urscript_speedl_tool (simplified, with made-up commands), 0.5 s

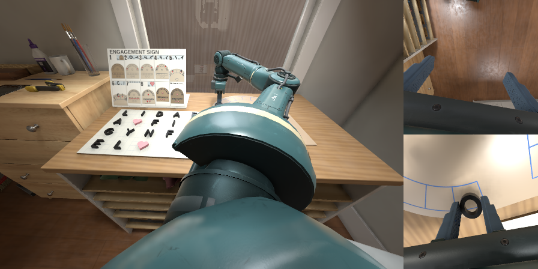R 93 333 656, 1 100 -1, -16 0 -99, 32. L -386 61 -143, 0 100 0, -31 0 -95, 110. Base. Head -72 40. Camera 1196, 0 64 76, 100 0 0

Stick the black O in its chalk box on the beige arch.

right: speedl(in_tool([0.002, -0.010, 0.025, 0.00, -0.02, 0.00]), a=5)
right: rq_move(255)
left: speedl(in_tool([0.000, 0.000, 0.000, 0.00, 0.00, 0.00]), a=5)
left: rq_move(0)
set_base([0.000, 0.000, 0.000])
set_head([0.00, 0.00])
